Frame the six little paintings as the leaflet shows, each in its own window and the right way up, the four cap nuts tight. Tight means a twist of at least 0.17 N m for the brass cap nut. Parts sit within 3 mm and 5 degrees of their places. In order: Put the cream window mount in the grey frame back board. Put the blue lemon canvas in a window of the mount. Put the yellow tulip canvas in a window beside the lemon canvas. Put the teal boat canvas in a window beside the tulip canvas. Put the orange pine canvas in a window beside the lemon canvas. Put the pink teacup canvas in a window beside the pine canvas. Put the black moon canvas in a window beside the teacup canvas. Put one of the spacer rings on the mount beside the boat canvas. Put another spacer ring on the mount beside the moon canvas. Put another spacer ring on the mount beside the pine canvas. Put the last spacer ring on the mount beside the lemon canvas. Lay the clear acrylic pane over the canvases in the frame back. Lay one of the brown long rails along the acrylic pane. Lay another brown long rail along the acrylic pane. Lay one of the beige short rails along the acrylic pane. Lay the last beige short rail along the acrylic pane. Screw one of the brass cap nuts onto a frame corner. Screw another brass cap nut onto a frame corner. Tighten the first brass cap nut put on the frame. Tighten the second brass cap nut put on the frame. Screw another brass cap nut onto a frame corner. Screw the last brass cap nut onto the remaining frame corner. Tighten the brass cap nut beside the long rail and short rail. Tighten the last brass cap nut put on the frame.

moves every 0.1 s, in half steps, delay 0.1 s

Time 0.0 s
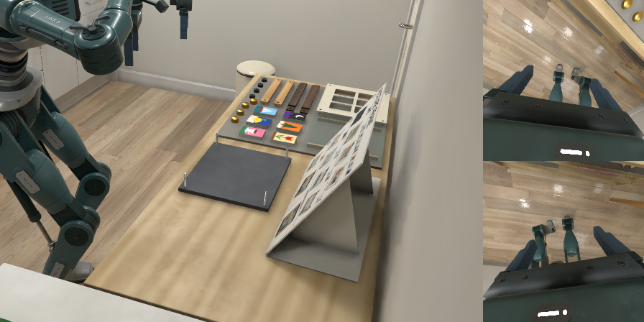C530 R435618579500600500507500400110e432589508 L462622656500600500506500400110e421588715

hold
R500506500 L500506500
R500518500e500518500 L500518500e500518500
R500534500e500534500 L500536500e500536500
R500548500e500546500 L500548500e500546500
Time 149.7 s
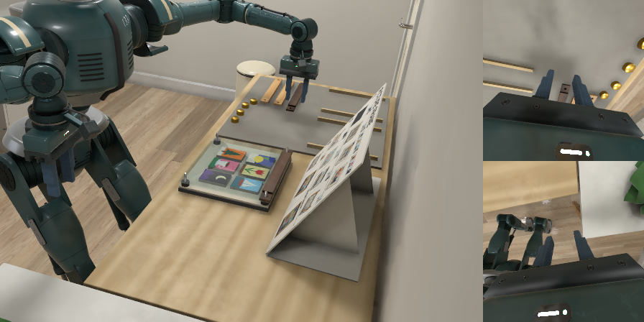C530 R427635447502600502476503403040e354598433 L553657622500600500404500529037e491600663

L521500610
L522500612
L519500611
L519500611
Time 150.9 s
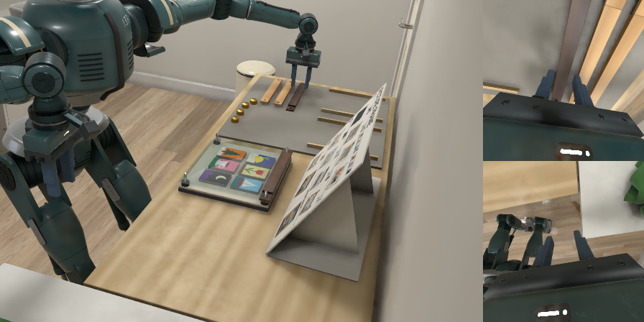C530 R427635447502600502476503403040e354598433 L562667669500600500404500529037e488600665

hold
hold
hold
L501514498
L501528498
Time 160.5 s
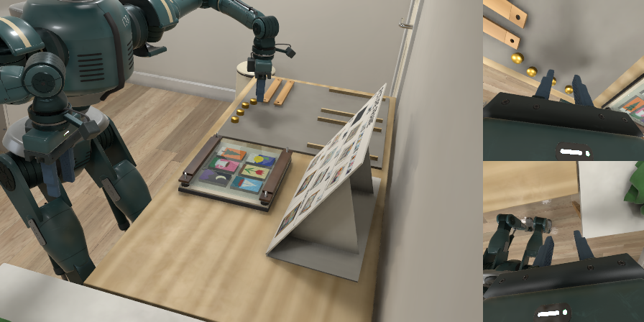C530 R427635447502600502476503403040e354599433 L526657618500600500510500401037e475592672

L552500602501420498500
L552500602502422499500
L552500602500422500500
L551502598500424500500
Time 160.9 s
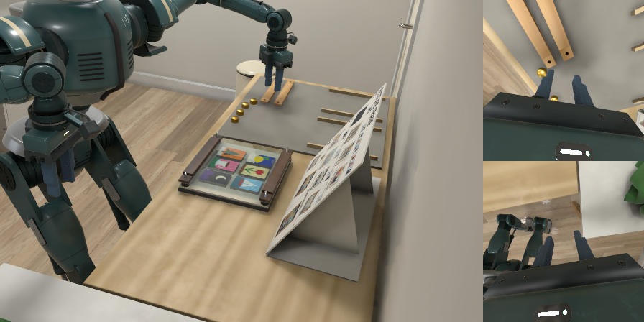C530 R427635447502600502476503403040e353598433 L538657643500600500570500428037e471590674

L547514589502430499500
L539528575502442499500
L525544545502464499500
L510550516501486498500
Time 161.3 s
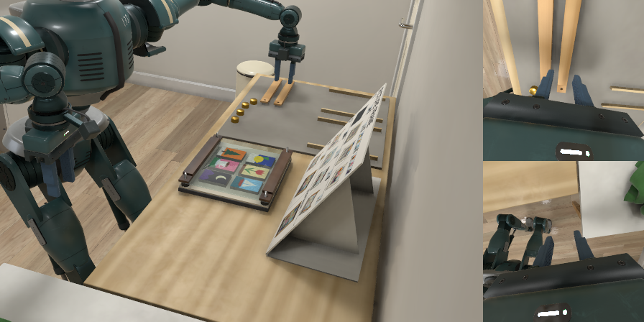C530 R427635447502600502476503403040e353598433 L547660660500600500594500466037e474592673

L502534501
hold
hold
hold
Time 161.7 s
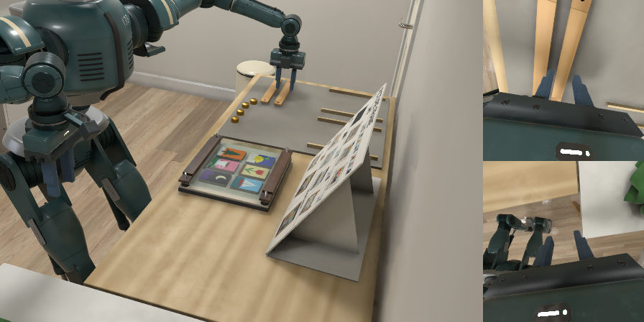C530 R427635447502600502476503403040e353598433 L548667662501600501596500472037e476592672

hold
L500514500499500502500
L498528501499502502500
L500530500
L498522501
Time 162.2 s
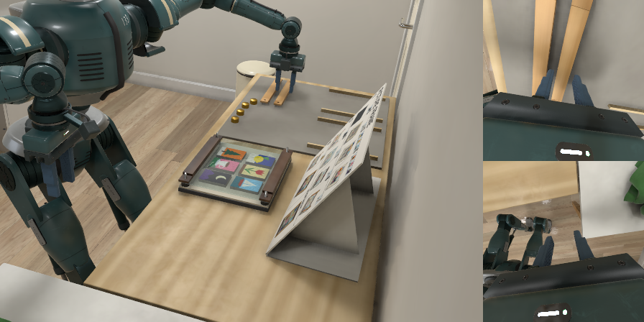C530 R427635447502600502476503403040e354598433 L548669662500600500596500471037e477593672

L500514500
L500508500
hold
hold
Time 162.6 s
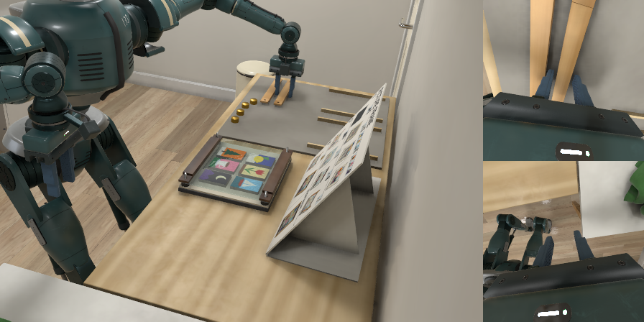C530 R427635447502600502476503403040e354598433 L548673662500600500596500471037e478593671

L499500498498500501463
hold
hold
hold
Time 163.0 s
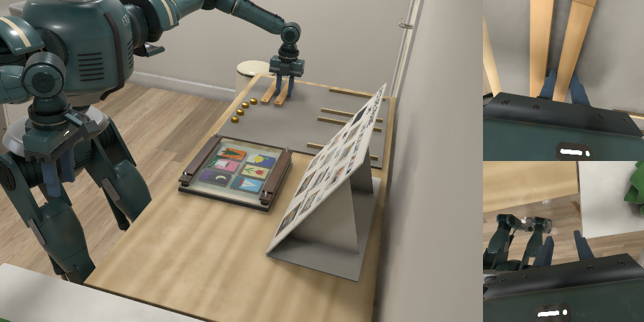C530 R427635447502600502476503403040e354598433 L548673662499600499596500471026e478594671

hold
hold
L500470500
L499438498500502500500
L496420486500512500500
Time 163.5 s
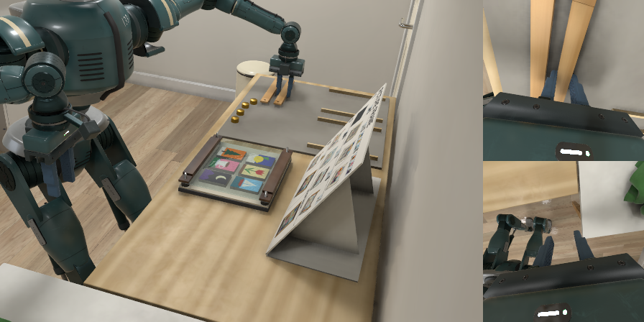C530 R427635447502600502476503403040e354598433 L548671662499600499596500471025e478593671

L492426471500524500500e483496507
L486452450502542499500e491502505
L482480432500558500500
L479496423501564502500
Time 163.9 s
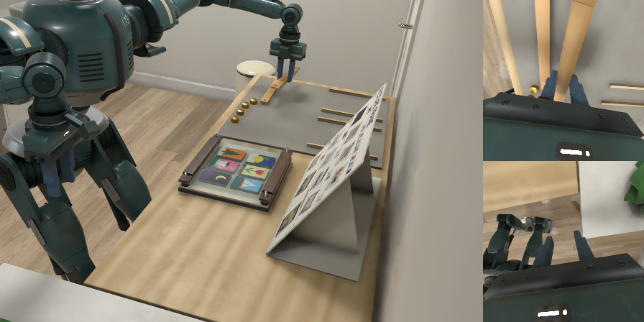C530 R427635447502600502476503403040e354599433 L546656655500600500589500454025e474592673

L479502423501562502500
L479502423500562500500
L479500423500564500500
L479500423500564500500
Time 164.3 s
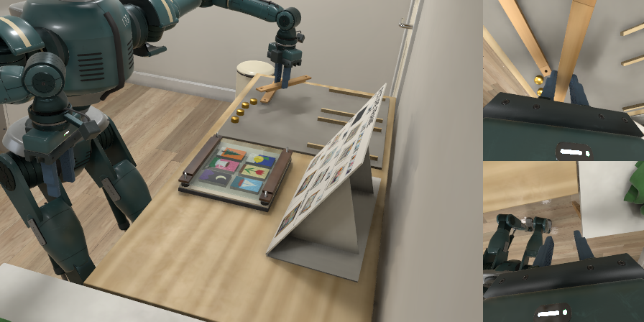C530 R427635447502600502476503403040e354598433 L542656639500600501557501418025e476592672

L480500425498564501500
L480500425498564501500
L479500423500564500500
L479500423500562500500
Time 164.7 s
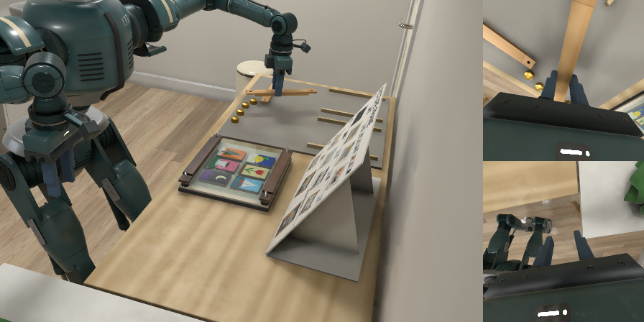C530 R427635447502600502476503403040e354598433 L537656622500600500512500401025e480595670

L479500423500562500500
L479500423500564500500
L479500423500564500500
L479500423500562500500
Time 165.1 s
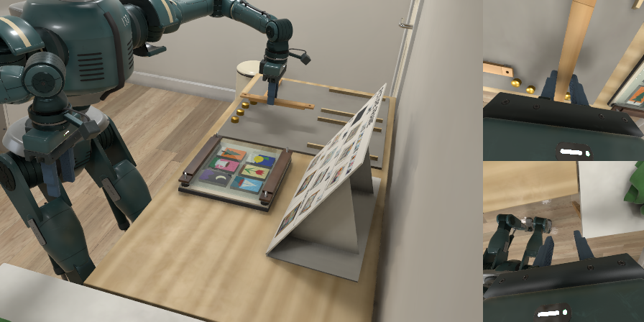C530 R427635447502600502476503403040e354598433 L533656606500600501465501406025e488599665

L479500423500562500500
L479500423500564500500
L482500424500564500500e546518455
L479500423500562500500e545516451
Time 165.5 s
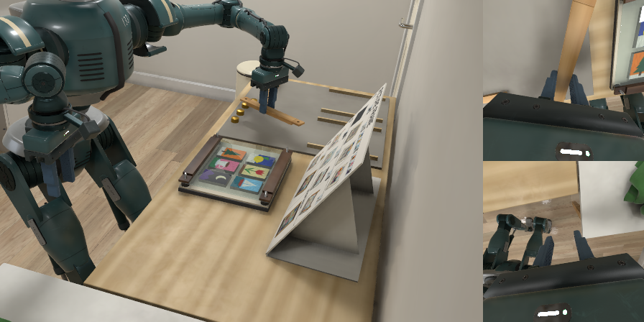C530 R427635447502600502476503403040e354598433 L528656589500600501426501433025e498605657

L479498423500562500500
L477500423500564500500
L479500423498564501500
L479500423498564501500
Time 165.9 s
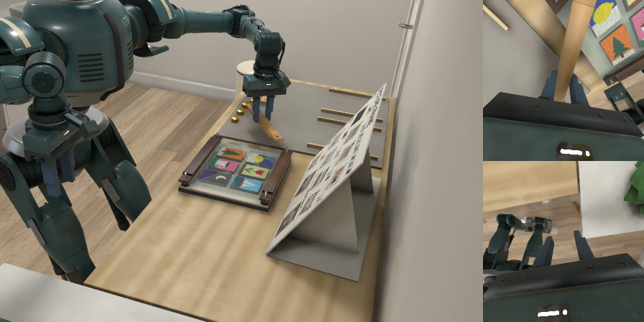C530 R427635447502600502476503403040e354599433 L524656572500600501403501474025e508608645

L479500423500564500500
L480500425499562498500
L479500423499562498500
L480500425500562500500
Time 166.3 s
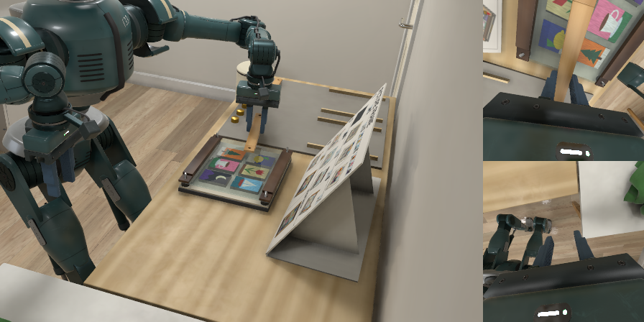C530 R427635447502600502476503403040e354599433 L519656554501600500404501528025e516613625

L479500423500564500500
L479500423499564498500
L480500425499564498500
L480500425498564501500
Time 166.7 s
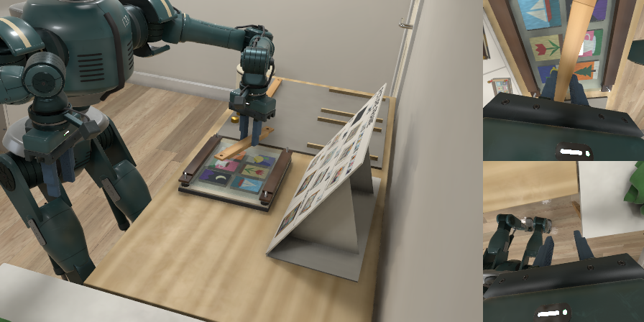C530 R427635447502600502476503403040e354599433 L515656539501600500424500565025e519614612

L479500423498564501500
L479500423500564500500e500488421
L477500423500562500500
L479498423498564499500
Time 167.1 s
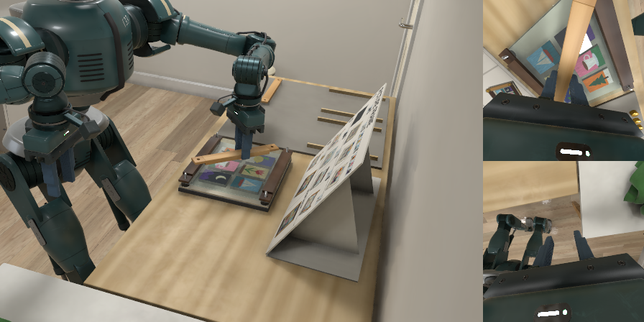C530 R427635447502600502476503403040e354599433 L510657523500600500462500593025e519613596

L479500423498564499500
L480500425500562500500
L479506429500560500500
L486520450498542499500
